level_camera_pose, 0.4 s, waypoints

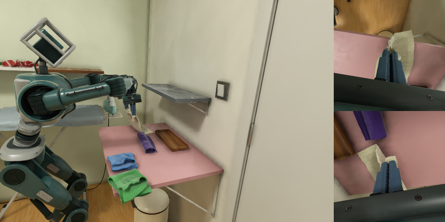R -191 340 1172, 14 99 5, -94 15 -32, 2. L -277 352 1367, 11 99 5, 92 -12 38, 3. Base. Camera 490, 2 26 97, 100 -7 0
R452585543514599505406515468002 L431588592511599505592488538003 B500500500

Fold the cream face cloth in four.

R452585543514599505406515468001 L431587591511599505592488538001
